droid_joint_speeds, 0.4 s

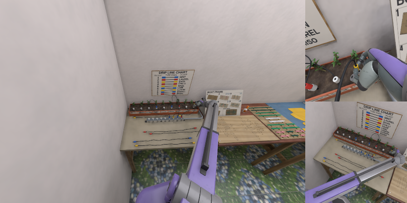R joints 45 80 317 48 -57 -4, 767 -495 117, 37 64 -68, 76 -63 -18, 0, tips 19 39 103, 19 63 104, 7 32 70, -8 29 63, -17 31 55. Torso joints 704. Base. Camera 39 150 894, 74 -17 -65, -23 -97 0

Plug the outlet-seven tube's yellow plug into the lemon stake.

[0.01, -0.03, -0.008, 0.11, 0.07, -0.13, 1.00, 0.000, 0.000, 0.000, 0.000, 0.000, 0.000, 0.000, 0.000, 0.000, 0.000, 0.000, 0.000, 0.000, 0.000, 0.000, 0.000, 0.000, 0.000, 0.000]
